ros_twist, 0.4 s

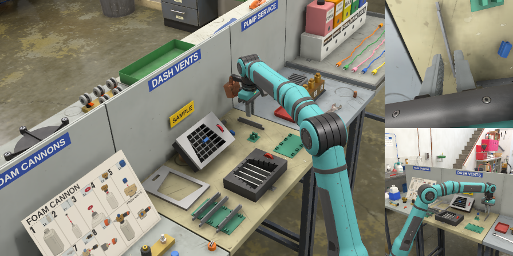R 838 -259 70, -1 0 -100, -24 97 0, 16. Camera -452 914 1234, 68 -46 -58, -60 -79 -8

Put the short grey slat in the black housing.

twist: {linear: {x: -0.001, y: -0.002, z: -0.027}, angular: {x: 0.00, y: 0.00, z: 0.00}}
gripper: {position: 0.016}
